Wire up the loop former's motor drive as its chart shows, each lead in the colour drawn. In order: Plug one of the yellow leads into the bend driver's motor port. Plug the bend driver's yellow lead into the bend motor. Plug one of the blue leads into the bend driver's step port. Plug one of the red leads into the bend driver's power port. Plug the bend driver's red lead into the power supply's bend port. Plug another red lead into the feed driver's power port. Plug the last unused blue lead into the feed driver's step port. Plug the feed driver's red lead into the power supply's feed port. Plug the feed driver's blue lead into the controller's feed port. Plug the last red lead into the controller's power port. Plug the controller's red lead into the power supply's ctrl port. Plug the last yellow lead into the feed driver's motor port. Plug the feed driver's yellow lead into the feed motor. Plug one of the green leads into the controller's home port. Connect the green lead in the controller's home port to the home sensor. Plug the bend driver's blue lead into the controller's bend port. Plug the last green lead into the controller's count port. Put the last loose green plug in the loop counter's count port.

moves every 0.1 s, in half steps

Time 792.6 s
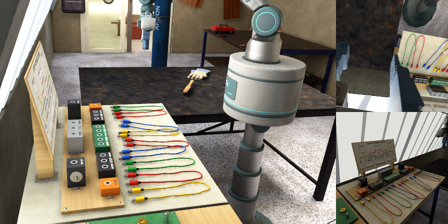C523 R477597684500600500512500401090e546474653

R502496498
B504503500
B515510500
B526517500
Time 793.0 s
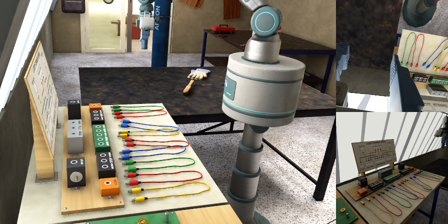C523 R474596681499600500512500401090e544474651

B530520499
B525517499
B513508500
hold
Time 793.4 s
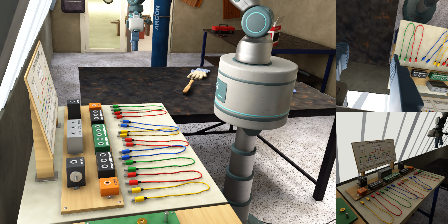C523 R465597673500600501512500401090e535474643

hold
R502498500
hold
hold
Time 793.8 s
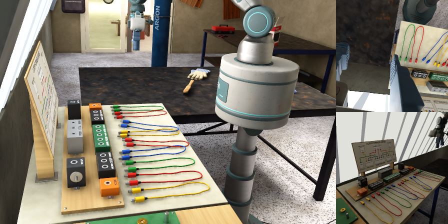C523 R465597674500600500512500401090e535474643

hold
hold
hold
hold
E500501
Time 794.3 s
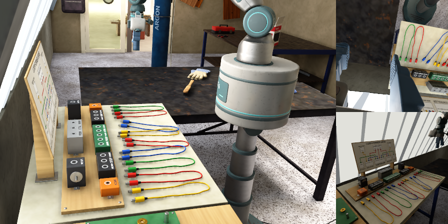C523 R466597674500600500512500401090e535474643

E501515
E502543
E504577
E506608
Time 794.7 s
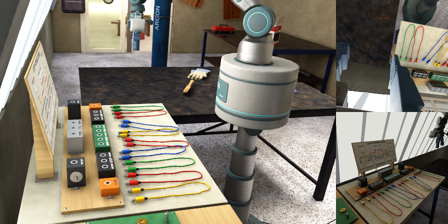C523 R466597674500600500512500401090e535474643

E507627
E508633
E507623
E506599
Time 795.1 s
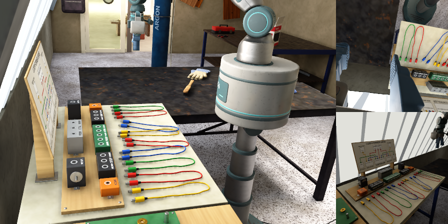C523 R466597674500600500512500401090e535474643

E504563
hold
hold
hold
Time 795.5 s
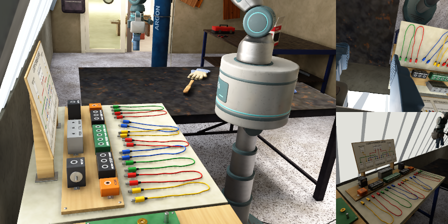C523 R466597674500600500512500401090e535474643

hold
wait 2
R502494496498506502500
R503492492495514505500
R506488483493530511500
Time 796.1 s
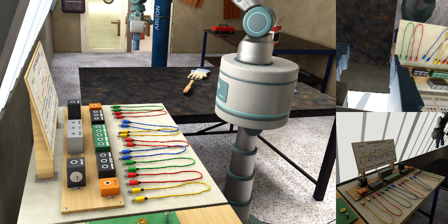C523 R466596674498600498507499400090e536473643

R506482470487544515500
R510478452482556518500
R514480436479562516500
R521482414476562513500
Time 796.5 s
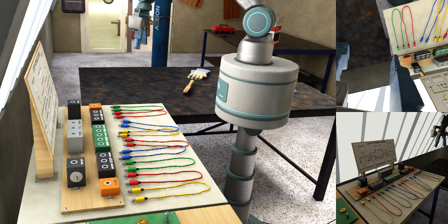C523 R467593664484598490469485406090e543466641

R525484396476562510500
R528486386477558507500
R532488378479552504500
R532492374480544501500
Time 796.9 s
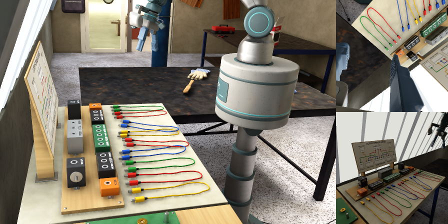C523 R472591640472595484433468432090e551458631

R535496372480540500500
R534498373483534499500
R534500373487528498500
R534502373492522498500
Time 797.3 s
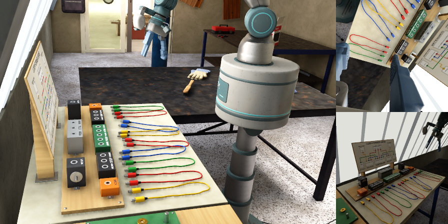C523 R479591612467593481418462457090e556454619

R534504373494516499500
R534506374496510500500
R533508377499504502500
R531512379501504503500
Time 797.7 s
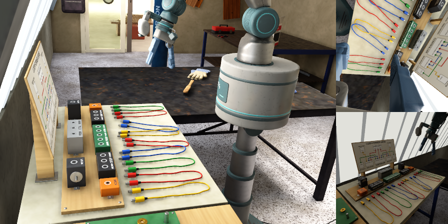C523 R486593585466592482414461467090e558453606

R531518383502508505500
R526522396502512507500
R520522416501514509500
R513514443501512509500
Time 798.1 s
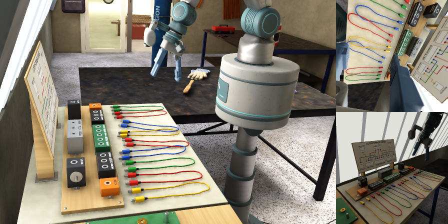C523 R492598563460591488413458474090e558456591

R507506469
R503502488499502502500
hold
R502496501498500499500
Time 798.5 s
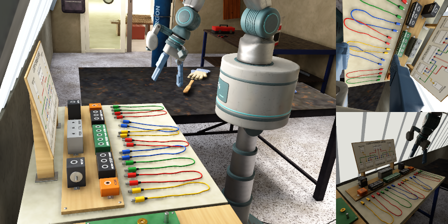C523 R492600559457590490413456477090e557457587

hold
hold
hold
hold
R501498504
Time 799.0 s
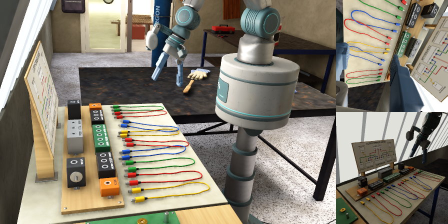C523 R492599558458590489413456477090e558457587

R503496505
hold
hold
hold
R501500502
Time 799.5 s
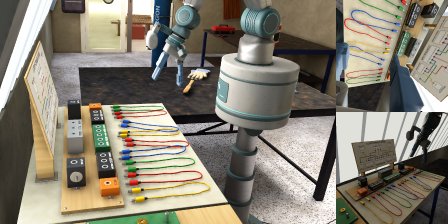C523 R493599559458590489413456477090e558457588

R501504502e496508499
R501516502e498520499
R503528503e498532499
R503538503e497540497
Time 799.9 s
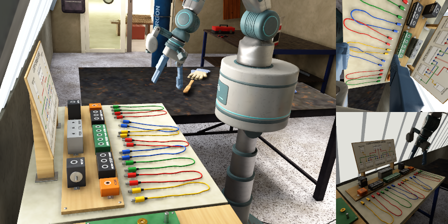C523 R492603559458590489413457477090e557461588

R501548502e489546495
R501548502e489548495
R501540502e497544497
R503536503e500542500
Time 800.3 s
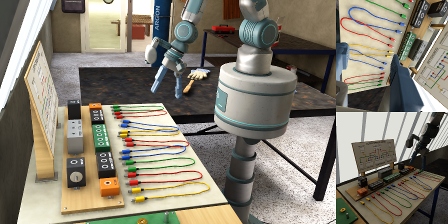C523 R492613559458590489413456477090e556470587

R503538503e498542499
R501540502e496544499
R501540502e496544499
R504540501e498542499
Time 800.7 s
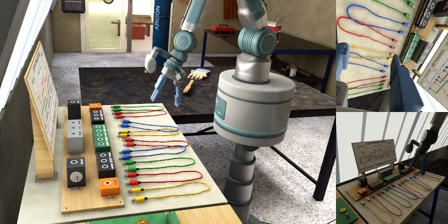C523 R492623559458590489413456477090e556479587

R504538501e498542499
R501536502e500542500
R501538502e498544499
R501538502e498542499
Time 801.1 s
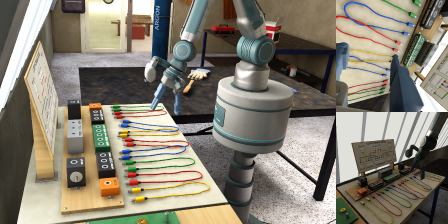C523 R493631559458590489413456477090e556488587

R501538502e498542499
R501536502e500540500
R503528503e505536503
R503516503e507526504
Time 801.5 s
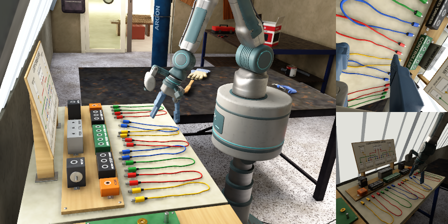C523 R493640559458590489413457477090e557497587

hold
hold
hold
hold
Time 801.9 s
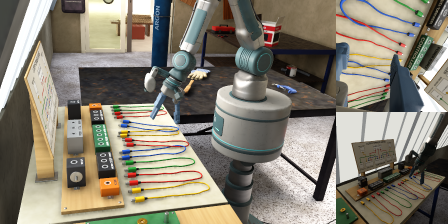C523 R493640559458590489413456477090e558498588

hold
R499494502500496500460
R497490503501488498460
R489486509499476496460
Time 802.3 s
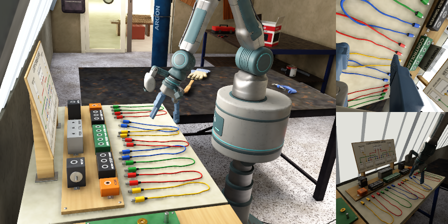C523 R492639559459590488414457474089e558497589

R478484518500462494500
R462490527498450493460
R452496533497442496473
R444508534496436500500
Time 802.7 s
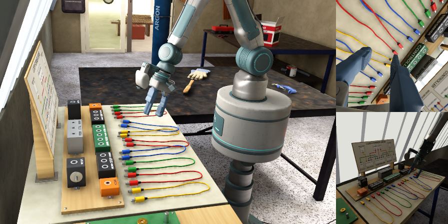C523 R484638564469592475427460445050e552498597

R442518536499432502500
R446526537501430504500
R453528534503428508500
R460530527502428508500
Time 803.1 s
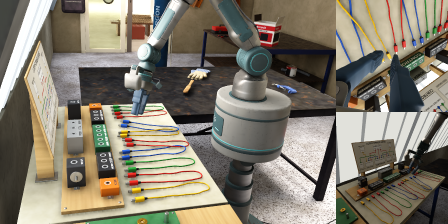C523 R472643572484591463466460415023e538507604

R468532522503428507500
R475534516504432507500
R483534510503436508500
R492534504502446506500
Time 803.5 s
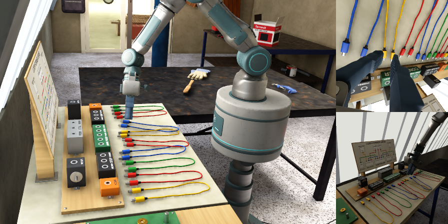C523 R466651576499592461516461409023e526518607

R496534499499456504500
R500524498500472502500
R501514498501486503500
R503504499502494501500
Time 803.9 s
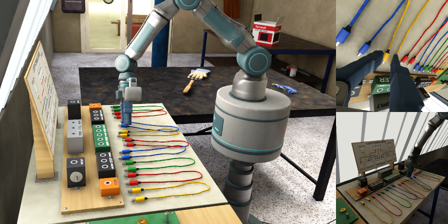C523 R465657575507592462538462415023e521524606

R503500499500498500500
hold
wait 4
R503496499
hold
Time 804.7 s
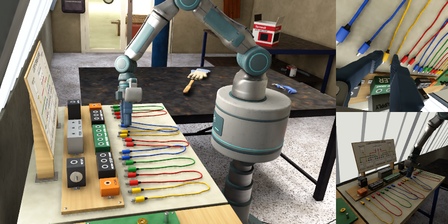C523 R465657575507592462538462416023e521524606

hold
hold
R500508494500508500500
R498518488500518500500
R499522491499518502500
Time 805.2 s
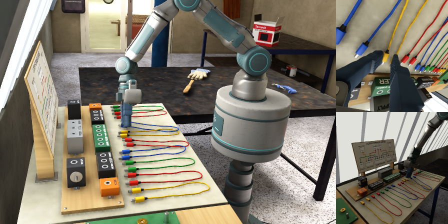C523 R465659574505592462533462413023e521525605

R502522494499514502500
R503520499
R502516501502504501500
R502512501
